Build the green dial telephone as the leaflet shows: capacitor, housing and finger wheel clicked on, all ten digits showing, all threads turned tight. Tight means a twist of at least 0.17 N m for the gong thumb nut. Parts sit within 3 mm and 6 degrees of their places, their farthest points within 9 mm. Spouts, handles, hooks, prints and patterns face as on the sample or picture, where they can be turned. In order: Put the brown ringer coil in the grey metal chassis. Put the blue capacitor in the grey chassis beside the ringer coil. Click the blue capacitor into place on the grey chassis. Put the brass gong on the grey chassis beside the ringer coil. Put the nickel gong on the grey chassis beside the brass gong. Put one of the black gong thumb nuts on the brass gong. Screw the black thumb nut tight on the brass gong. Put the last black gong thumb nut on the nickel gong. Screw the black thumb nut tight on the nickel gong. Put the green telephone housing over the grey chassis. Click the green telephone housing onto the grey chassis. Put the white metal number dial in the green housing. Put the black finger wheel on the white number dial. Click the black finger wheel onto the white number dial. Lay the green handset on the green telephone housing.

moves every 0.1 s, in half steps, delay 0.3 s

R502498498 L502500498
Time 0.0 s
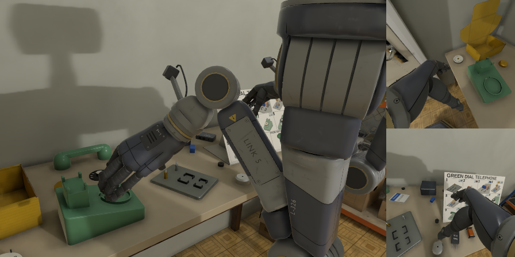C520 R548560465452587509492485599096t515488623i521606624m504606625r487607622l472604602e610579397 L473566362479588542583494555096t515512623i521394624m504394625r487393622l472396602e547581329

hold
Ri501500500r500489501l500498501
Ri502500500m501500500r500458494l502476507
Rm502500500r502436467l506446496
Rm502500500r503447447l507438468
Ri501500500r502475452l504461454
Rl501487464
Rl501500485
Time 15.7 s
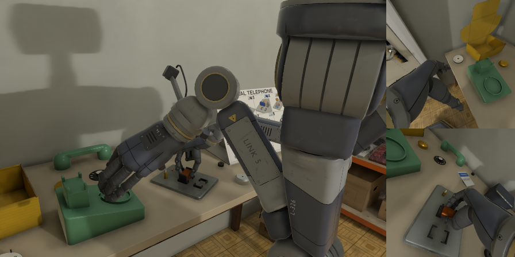C520 R499612448491599487414499551023t516528624i525566625m506566624r490543556l478542551e596571407 L473566362479588542583494555096t515512623i521394624m504394625r487393622l472396602e547581329

Rt500497500i500504500m500504500
Rt500496500i500505500m500505500r500499502l500499501
R502498498t500496500l500499504
Ri499502500r500498506l500499503
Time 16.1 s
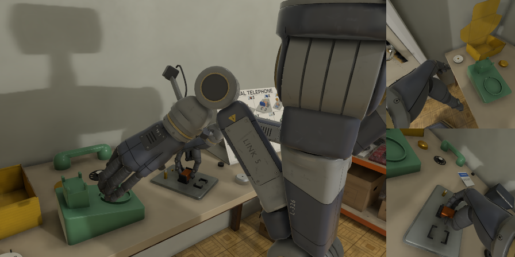C520 R499612448491599487414499551027t516525624i525568625m506568625r490543556l478542551e596571407 L473566362479588542583494555096t515512623i521394624m504394625r487393622l472396602e547581329

Rt499498500r500499504l501499505
Rl500500503
R502496500m500501501r500500502l500500503
R504488499r500500502l500500502
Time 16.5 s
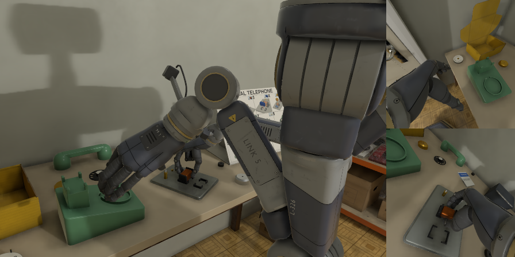C520 R499612448491599487414499551035t516522624i524572625m506572625r490541560l478540554e596571407 L473566362479588542583494555096t515512623i521394624m504394625r487393622l472396602e547581329

R504478499r500500502
R502466500r500500502l501500501
R500458500r500500502l501500501
R502462498r500500502
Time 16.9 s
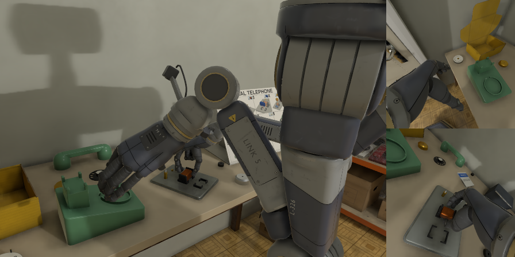C520 R499610448491599487414499551037t515521624i524572625m506573626r490541563l478540558e596571407 L473566362479588542583494555096t515512623i521394624m504394625r487393622l472396602e547581329

R502474498l500499501
R502486500
hold
hold
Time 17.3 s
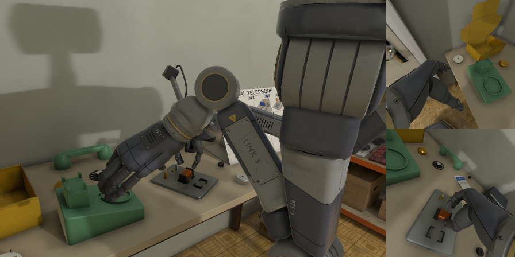C520 R499603448490599487414498551037t515521624i524572625m506573626r490541565l479540559e595570408 L473566362479588542583494555096t515512623i521394624m504394625r487393622l472396602e547581329

hold
R499504496505502495500t500497500i500504500m500503500
R499510496510504490500t500499500i500501500m500500499
R497516496512504488500
R497520496510504490500t500501500m500499500
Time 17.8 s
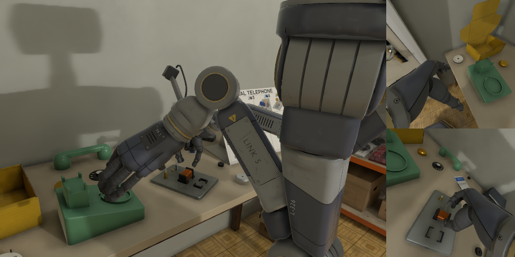C520 R499602448491599487414499551037t515521624i524572625m506573626r490541566l478539559e595570409 L473566362479588542583494555096t515512623i521394624m504394625r487393622l472396602e547581329

R499524496507502495500
R502528500
R504526499
R504520499
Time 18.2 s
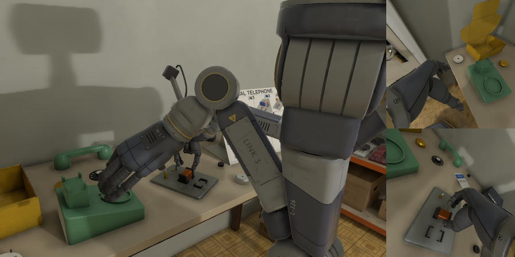C520 R498606448499600496416501554039t515520624i524574626m506574625r490541566l478539559e593569408 L473566362479588542583494555096t515512623i521394624m504394625r487393622l472396602e547581329

R502510500
hold
hold
Rt500504500i500495500m500495500
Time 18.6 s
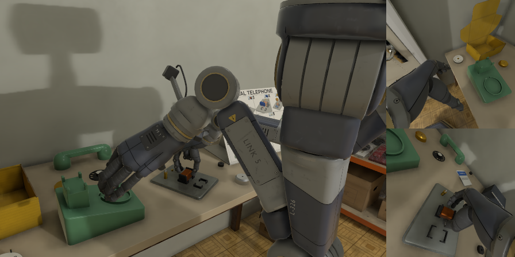C520 R499612448499600496416501554038t515520624i524574626m506574625r490541566l478539559e593570407 L473566362479588542583494555096t515512623i521394624m504394625r487393622l472396602e547581329

Rt500512500i500488500m500488500
Ri500487500m500488500
Rt500510500i500494500m500494500
Rt501504499i499498499m500498499
Rt501512496i499495498m499495497r500500498l501500498
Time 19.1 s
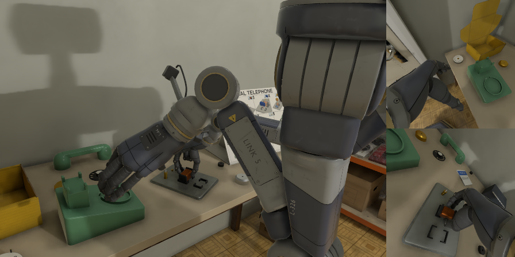C520 R498612448499600496416501554026t515526625i524567626m506567626r490541566l478539559e593570407 L473566362479588542583494555096t515512623i521394624m504394625r487393622l472396602e547581329

Rt502519494i498491497m499491496r500500497
Rt502520493i499489496m499490495l501501497
Rt502521494i499488497m500488496r500500497
Rm500489496r500500497l501500498
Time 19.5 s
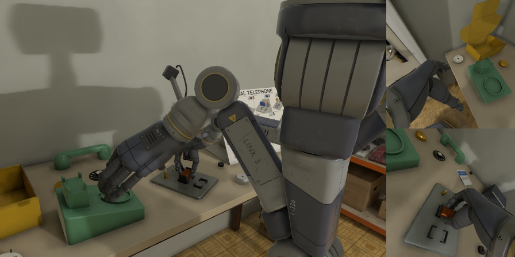C520 R498611448499600496416501554024t515526625i524566626m506566626r490541565l478539559e593570407 L473566362479588542583494555096t515512623i521394624m504394625r487393622l472396602e547581329

R502498498l500500498
Rr500500497l500500498
hold
Rr500501497l500501498
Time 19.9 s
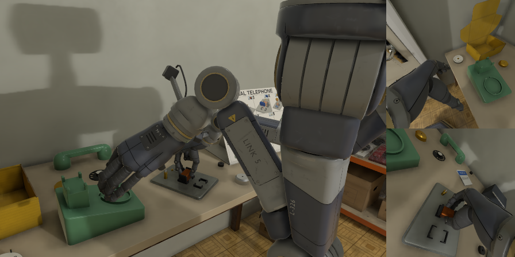C520 R498612448499600496416501554022t515527624i524565626m506565626r490541562l479540556e593570407 L473566362479588542583494555096t515512623i521394624m504394625r487393622l472396602e547581329

R500498500497496496500
R498498500497492494500
R498498500498492498500r500501498l500501498
R502498500496494501500
R504502501491498504500
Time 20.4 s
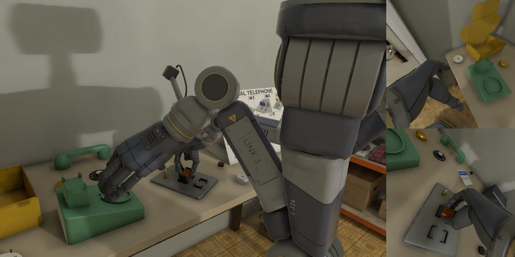C520 R498612448501600495415503552022t515527624i524565626m507565626r490541558l478541553e592569408 L473566362479588542583494555096t515512623i521394624m504394625r487393622l472396602e547581329

R505504503487500508500
R505504505485500509500
R505504505483500509500
R504502501489502506500
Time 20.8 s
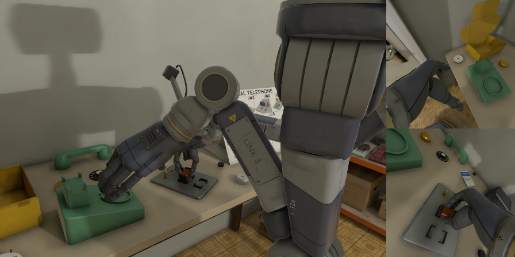C520 R498612448500600491413504549022t515527624i524564626m506565626r490542556l478542551e592568409 L473566362479588542583494555096t515512623i521394624m504394625r487393622l472396602e547581329

R504502499496502503500
hold
hold
Rt501511497i499494498m500495498
